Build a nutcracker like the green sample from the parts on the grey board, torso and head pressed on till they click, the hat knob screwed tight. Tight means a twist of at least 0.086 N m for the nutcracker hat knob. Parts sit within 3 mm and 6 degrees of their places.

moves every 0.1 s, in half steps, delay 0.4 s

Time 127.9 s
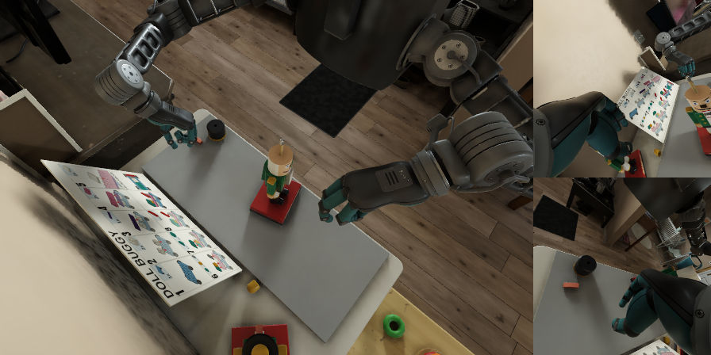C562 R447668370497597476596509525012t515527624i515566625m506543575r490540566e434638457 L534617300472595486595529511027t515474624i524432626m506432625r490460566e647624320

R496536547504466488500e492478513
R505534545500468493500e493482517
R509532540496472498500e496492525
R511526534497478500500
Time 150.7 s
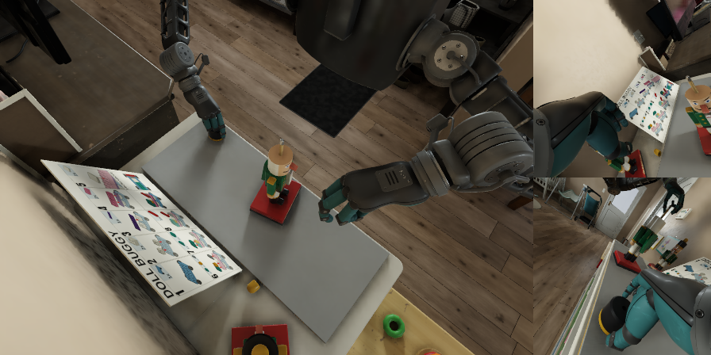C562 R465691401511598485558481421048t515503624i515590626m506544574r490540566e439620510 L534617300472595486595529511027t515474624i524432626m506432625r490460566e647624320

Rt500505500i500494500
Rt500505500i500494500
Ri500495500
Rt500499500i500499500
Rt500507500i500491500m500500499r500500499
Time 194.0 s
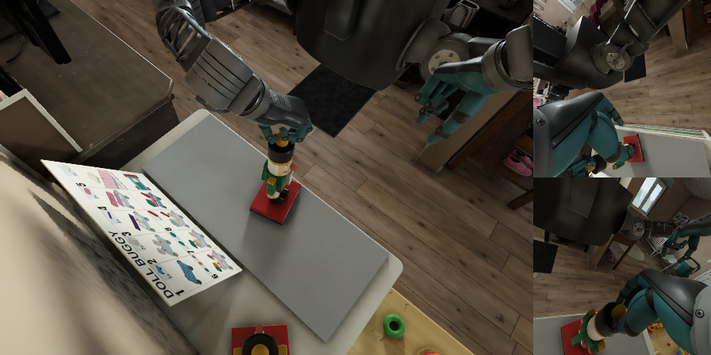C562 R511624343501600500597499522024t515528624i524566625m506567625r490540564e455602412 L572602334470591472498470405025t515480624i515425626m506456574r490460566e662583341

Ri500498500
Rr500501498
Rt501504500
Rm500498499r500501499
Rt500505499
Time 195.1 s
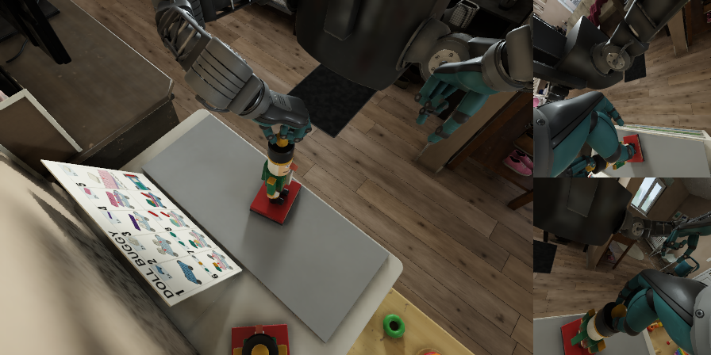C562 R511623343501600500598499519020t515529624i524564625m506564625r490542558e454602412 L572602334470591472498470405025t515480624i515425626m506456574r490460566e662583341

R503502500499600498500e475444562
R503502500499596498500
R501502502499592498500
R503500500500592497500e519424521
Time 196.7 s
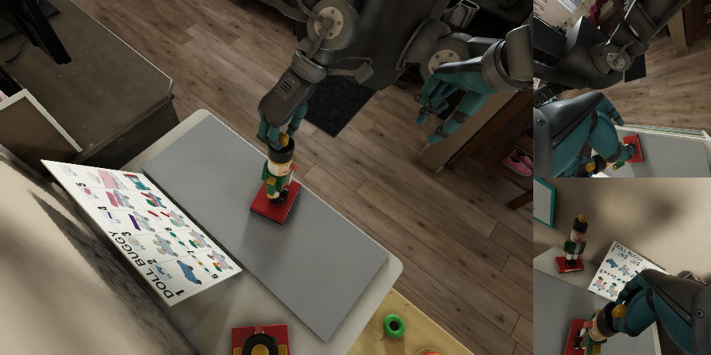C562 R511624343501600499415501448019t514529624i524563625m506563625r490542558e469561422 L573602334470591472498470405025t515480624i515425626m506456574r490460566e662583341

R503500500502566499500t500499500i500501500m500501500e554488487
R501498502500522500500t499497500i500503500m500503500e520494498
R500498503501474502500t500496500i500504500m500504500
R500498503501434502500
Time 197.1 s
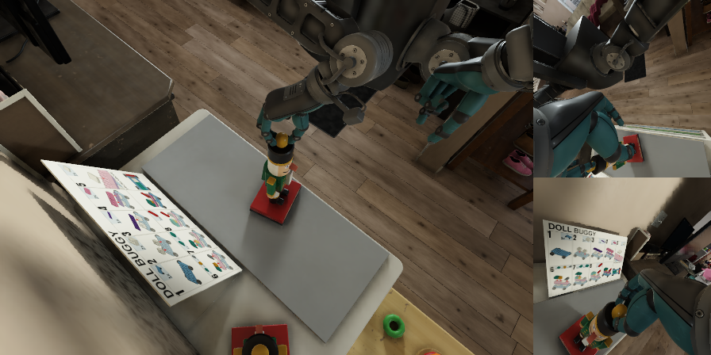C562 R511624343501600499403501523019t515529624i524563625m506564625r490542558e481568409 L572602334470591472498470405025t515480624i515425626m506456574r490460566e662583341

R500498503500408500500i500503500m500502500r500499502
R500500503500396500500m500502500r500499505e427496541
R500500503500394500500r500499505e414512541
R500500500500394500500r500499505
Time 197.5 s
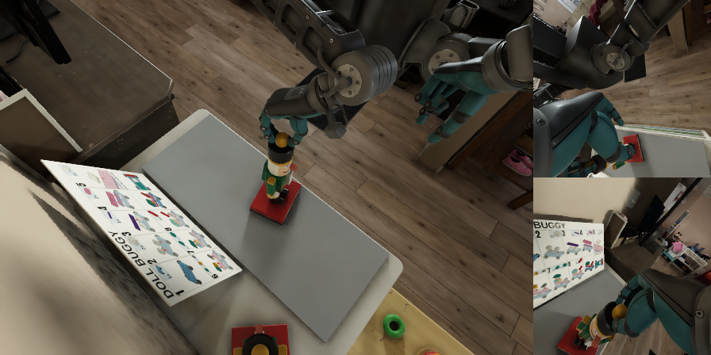C562 R511624343500600500409500541025t514526624i524566625m506567625r490542558e486567408 L573602334470591472498470405025t515480624i515425626m506456574r490460566e662583341

R500498500500394500500
R500500500500394500500
R500500500500396500500r500500501
R500500500500396500500e425554550
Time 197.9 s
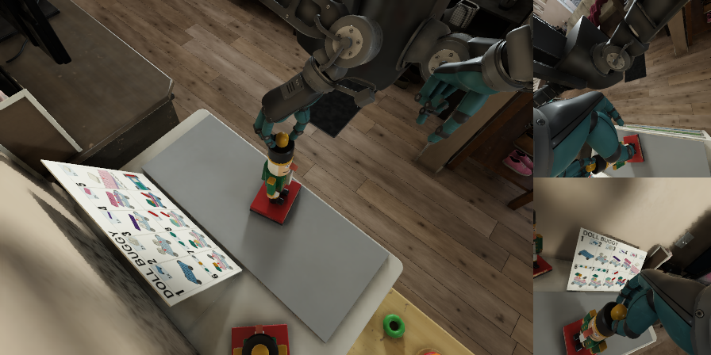C562 R511624343500600500405500470030t515524624i524569625m506569625r490541563e472566416 L572602334470591472498470405025t515480624i515425626m506456574r490460566e662583341

R500500500500394500500
R498500501500398500500
R499502498502402499500
R499502498502404499500e476562500
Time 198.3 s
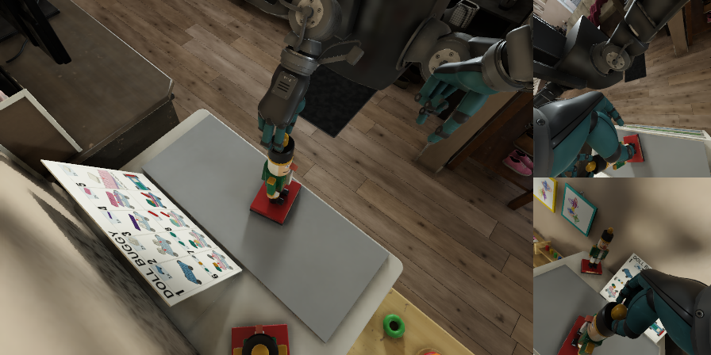C562 R511624343500600500454500411030t515524624i524569625m506570625r490540566e454573427 L572602334470591472498470405025t515480624i515425626m506456574r490460566e662583341

R499502498500406497500e491550487
R499500498500406500500
R500500497500400500500
R502500499500396500500
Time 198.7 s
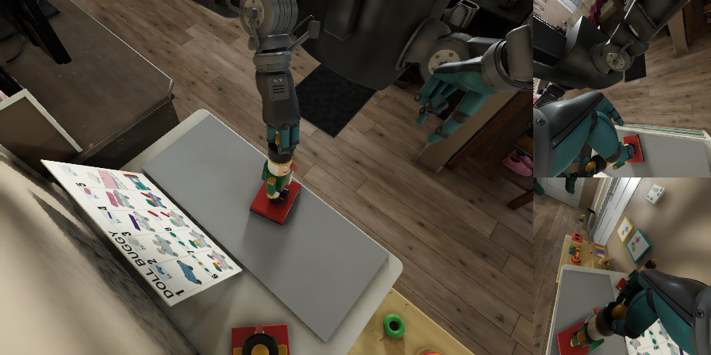C562 R511624344499600500527500404030t515524624i524569625m506570625r490540566e443587433 L572602334470591472498470405025t515480624i515425626m506456574r490460566e662583341

R500500500500394500500e545532432
R500500500500400500500t501501500i499499500
R502500499500420500500t501506499i499497499m500498499r500500498
R502502499500446503500t500501500i500499500m500499500r500501500
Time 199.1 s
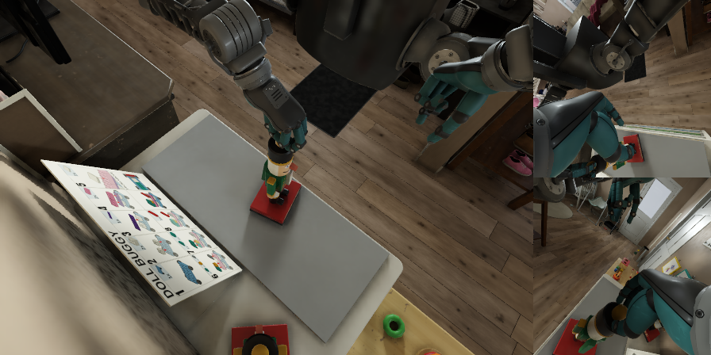C562 R511624343500600500583500444030t515524624i524569625m506570625r490540566e443599427 L572602334470591472498470405025t515480624i515425626m506456574r490460566e662583341

R500500500500474503500t500499500i500501500r500500501
Rt500498501r500500501
hold
Rt500501500i500499500
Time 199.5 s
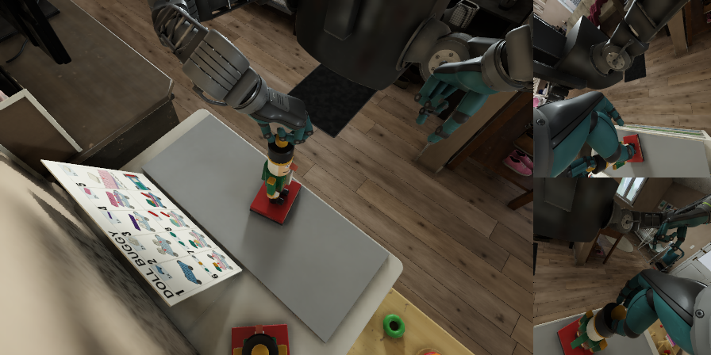C562 R511624343502600500599498511028t515526624i523568625m506569625r490540566e453604414 L572602334470591472498470405025t515480624i515425626m506456574r490460566e662583341

Rt500506499i500497500m500497500r500500498
Rt500506500i500496500m500496500r499500500
Rt500504500i500496500m500496500r500500501
Rt500498500i500496500m500496500r500500501
Ri500496500m500495500
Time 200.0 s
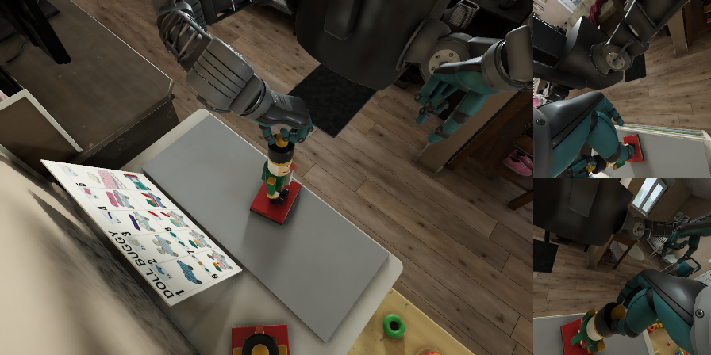C562 R511624343501600500597499522029t515525625i523569625m506569625r490540566e455604411 L572602334470591472498470405025t515480624i515425626m506456574r490460566e662583341

Ri500498500m500501500
Rt500507499m500500499r500500499
Rt500510498m500499499r500500497
Rt500506499
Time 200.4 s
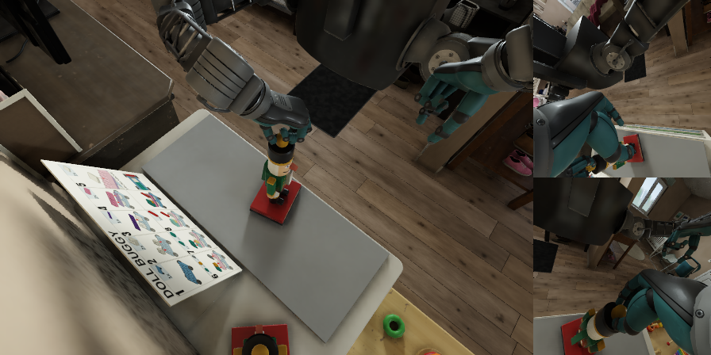C562 R511623343501600500597499522022t515528625i524564625m506565625r490540566e455604411 L572602334470591472498470405025t515480624i515425626m506456574r490460566e662583341

Ri500498499r500500497
Rr500500497
Rr500501498
hold
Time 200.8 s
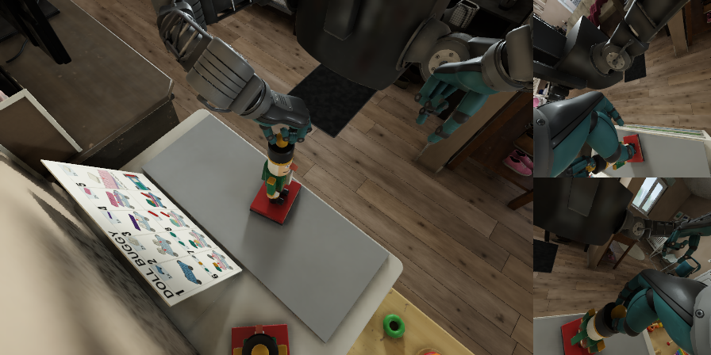C562 R511624343501600500597500522020t515528624i524563626m506564625r490540565e455604411 L572602334470591472498470405025t515480624i515425626m506456574r490460566e662583341

hold
R500502500500522500500e483494517
R500504500500548500500
R498504501500574500500
R500504500502594499500e446486567
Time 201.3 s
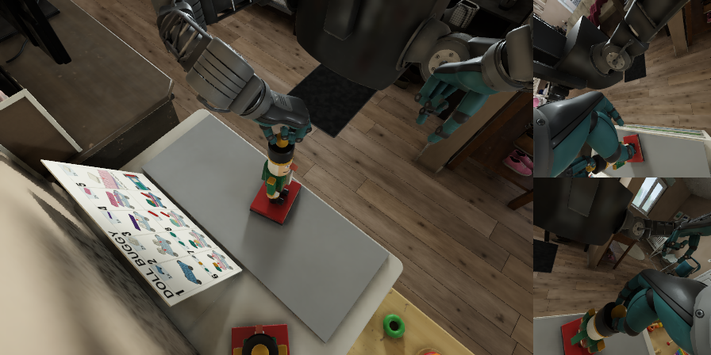C562 R511624343501600500597499522020t515528624i524563625m506564625r490541561e455604411 L572602334470591472498470405025t515480624i515425626m506456574r490460566e662583341

R500502500499604498500t502505499i499497499m500498499r500500499
R500502500499604498500m500497499r500500498e465450566
R500500500499600498500t502506499r500501498
R500500500499596498500
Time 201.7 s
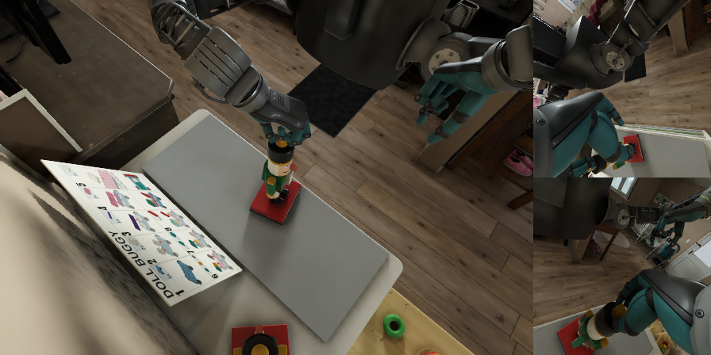C562 R511624343500600500600500491020t514529624i524563625m506564625r490541561e449603418 L572602334470591472498470405025t515480624i515425626m506456574r490460566e662583341

R502500499499594498500
R502500499500592497500e524428510
R502500499500594497500
R499500498499600498500
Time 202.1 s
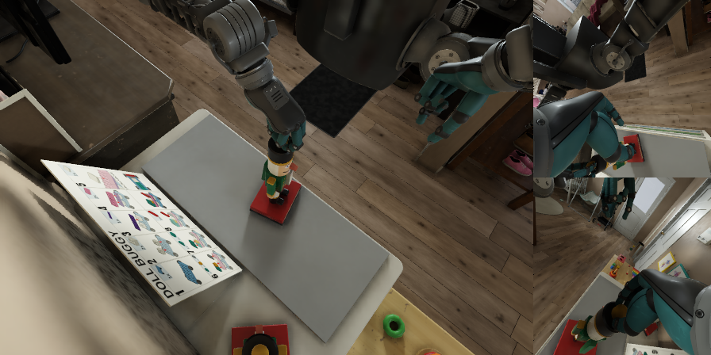C562 R511624343499600500566500425019t515529624i524563625m506563625r490542559e442593431 L572602334470591472498470405025t515480624i515425626m506456574r490460566e662583341

R500500497500606500500e566432466
R500500497500608500500
R500500497500608500500e584452449
R499500498500608500500
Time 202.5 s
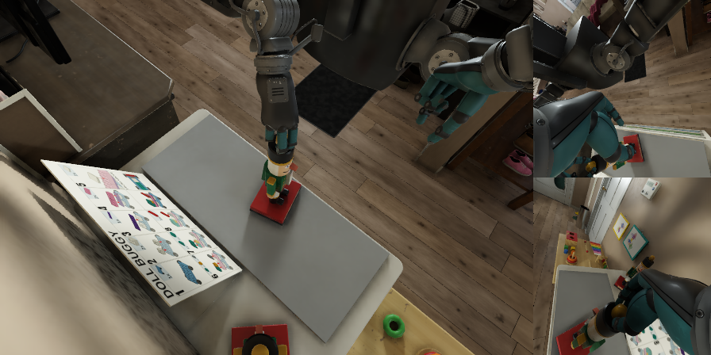C562 R511624343500600500504500400019t515529624i524563625m506563625r490542559e446579433 L572602334470591472498470405025t515480624i515425626m506456574r490460566e662583341

R499500498500608500500e585480443
R499500498502608499500e571508438
R499500498502606499500e560528436
R502500499502606499500
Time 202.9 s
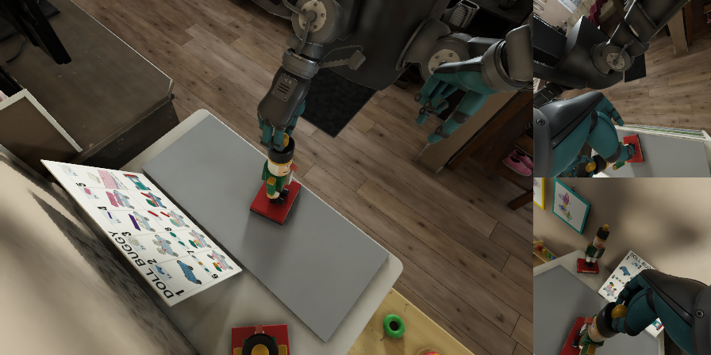C562 R511624343501600500432500426019t515528624i524562625m506562625r490542559e461567425 L573602334470591472498470405025t515480624i515425626m506456574r490460566e662583341

R502500499502598499500t501504499i500499500m500499500e561512462
R500500500502578499500t500501500i500499500m500499500e560492480
R501500502502540499500t500498500i500502500m500502500
R504500502502492499500t501496500i500504500m500504500
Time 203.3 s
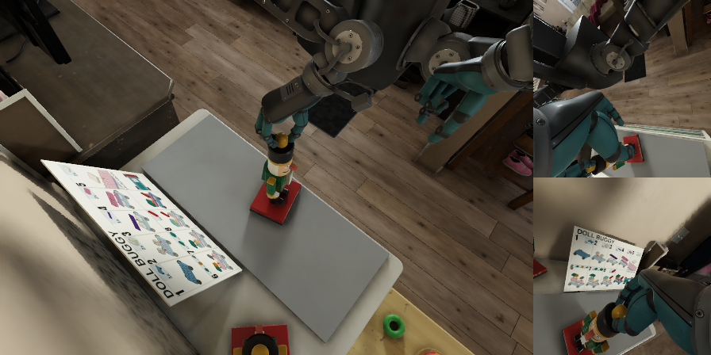C562 R511624343501600499400501496019t515528624i524562625m506563625r490542559e476567412 L573602334470591472498470405025t515480624i515425626m506456574r490460566e662583341

R504498502502450499500t501496500i500505500m500504500
R502498503500418500500m500503500
R501498502500400500500t500499500i500502500m500502500r500499503e436492537
R501500502500394500500i500502500m500502500r500499505
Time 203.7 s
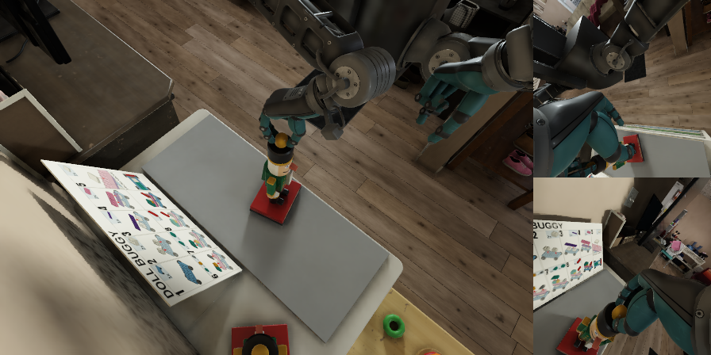C562 R511624343500600499412500548021t514527625i524563625m506564625r490542559e487567407 L573602334470591472498470405025t515480624i515425626m506456574r490460566e662583341

R500500500500394500500r500499505
R500500500500396500500r500499504e413526546
R500500500500396500500
R500500500500394500500
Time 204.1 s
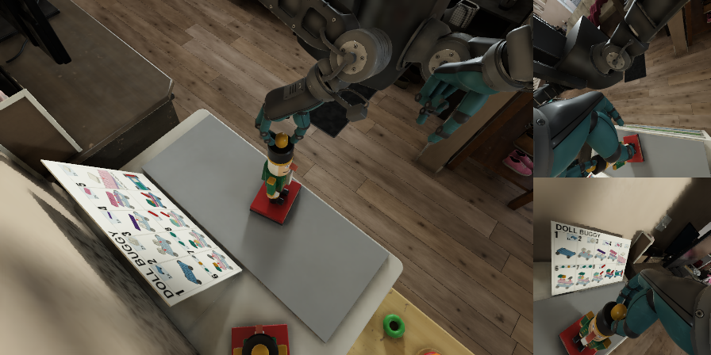C562 R511624343500600500400500497030t515523625i524568625m506568625r490542559e478565413 L573602334470591472498470405025t515480624i515425626m506456574r490460566e662583341

R500500500500394500500
R498500501500394500500e430558546
R498500501500396500500
R500500500500400500500
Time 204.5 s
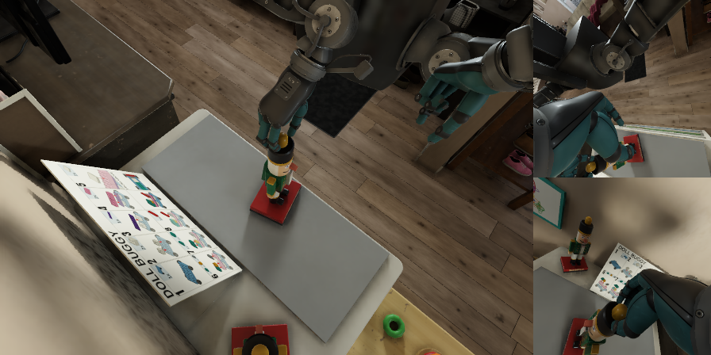C562 R511624343500600500431500427031t515523624i524569625m506569625r490540565e460570423 L572602334470591472498470405025t515480624i515425626m506456574r490460566e662583341

R499502498500404497500
R499502498500406497500e484556494
R499502498500406500500
R500498497500402500500
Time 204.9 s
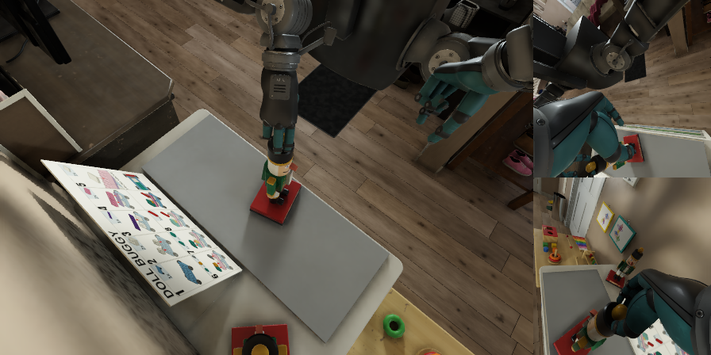C562 R511624343499600500502500400031t515523624i524569625m506569625r490540566e445582432 L572602334470591472498470405025t515480624i515425626m506456574r490460566e662583341

R502500499501398502500e526550443
R502500499501394502500
R500500500500396500500t500501500i500501501
R500502500500412500500t500506499i500499500m500498500e551510440
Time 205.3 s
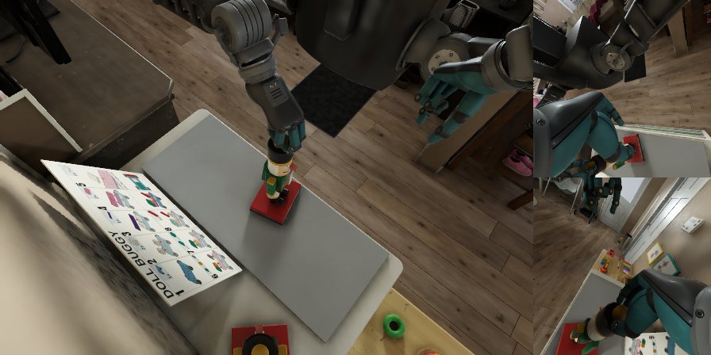C562 R511624343500600499566500425031t515523624i524569625m506569625r490540566e441594431 L572602334470591472498470405025t515480624i515425626m506456574r490460566e662583341

R500502500501436502500t500501500i500499500m500499500
R500500500501464502500
Rm500501500
hold
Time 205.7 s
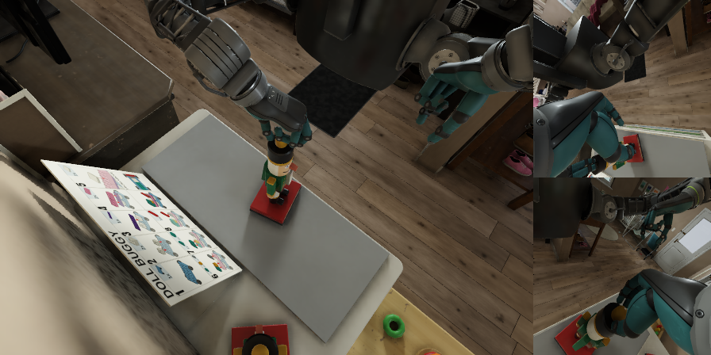C562 R511624343501600500600499491031t515523624i524570625m506569625r490540566e449604417 L572602334470591472498470405025t515480624i515425626m506456574r490460566e662583341

Rt500501500i500501500
Rt501505499i500498500m500498500
Rt500504500i500497500m500497500
Rt500499500i500496500m500496500
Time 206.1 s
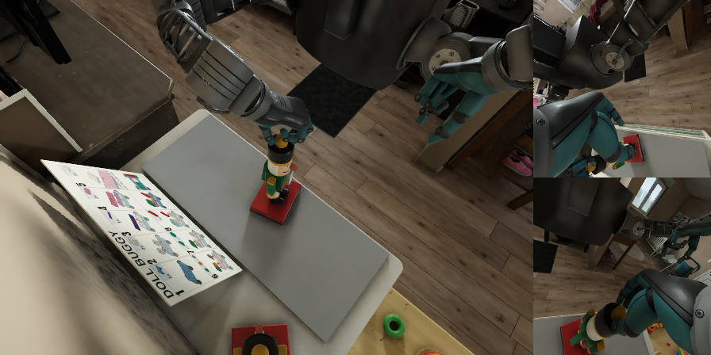C562 R511624343501600500597499522029t515525624i524569625m506568625r490540566e455604411 L573602334470591472498470405025t515480624i515425626m506456574r490460566e662583341

Rt500499500i500496500m500496500
Ri500496500m500496500
Ri500496500m500496500
Ri500496500m500495500
